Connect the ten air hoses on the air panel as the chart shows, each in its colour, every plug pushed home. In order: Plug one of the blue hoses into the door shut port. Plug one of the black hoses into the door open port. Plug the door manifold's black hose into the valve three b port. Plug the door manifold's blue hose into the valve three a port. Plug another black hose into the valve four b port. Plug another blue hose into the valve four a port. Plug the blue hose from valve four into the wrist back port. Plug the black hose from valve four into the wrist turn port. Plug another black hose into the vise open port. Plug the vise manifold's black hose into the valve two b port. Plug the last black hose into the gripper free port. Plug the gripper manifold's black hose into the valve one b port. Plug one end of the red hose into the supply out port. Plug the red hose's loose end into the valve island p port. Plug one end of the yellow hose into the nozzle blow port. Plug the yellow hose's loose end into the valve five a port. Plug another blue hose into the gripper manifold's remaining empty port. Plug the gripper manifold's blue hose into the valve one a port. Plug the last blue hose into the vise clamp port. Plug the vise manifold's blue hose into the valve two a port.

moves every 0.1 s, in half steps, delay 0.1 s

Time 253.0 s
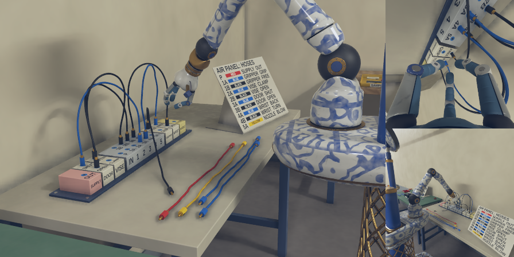C516 R478584635451577540424440524024t500480647i517510647m483510647e551479575

R495470410516506485500
R494486406509512486500
R493494404501518487500
R494498406494524490500
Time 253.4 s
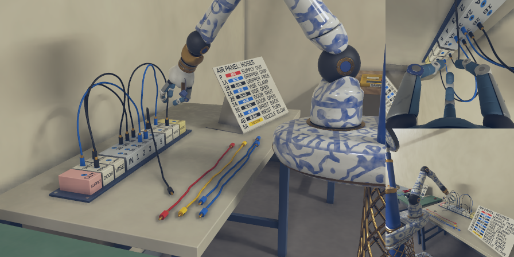C516 R478578615462578550419446523024t500480647i517510647m483510647e552474555

R495500416487526490500
R493500421484526491500
R493498427479526491500
R495498431477526492500
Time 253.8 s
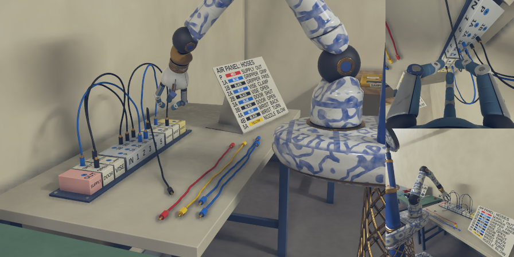C516 R477578598476585548422454542024t500480647i517510647m483510647e553473552

R495502438475524490500
R494506445475524490500
R493514453474524489500
R494522462473522487500
